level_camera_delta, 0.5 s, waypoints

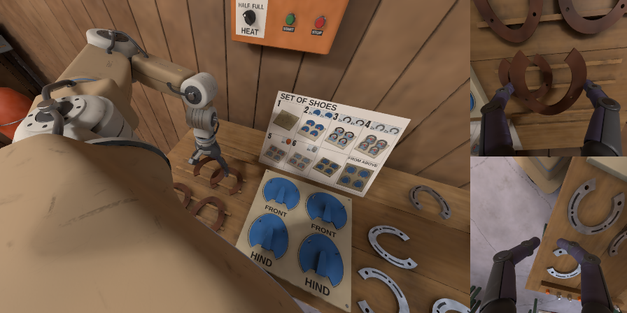R 425 503 -124, 0 100 0, 11 0 99, 27, tips 0 -22 146, 0 21 146. L -91 520 369, 0 100 1, -89 -1 45, 112, tips 0 64 147, 0 -64 148. Base. Head 49 51. Camera 600, 0 78 63, 100 0 0

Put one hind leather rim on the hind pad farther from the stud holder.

R500500499500500500499t500500500i500499500 L634500373500497500485t500476502i500538501 B500500500
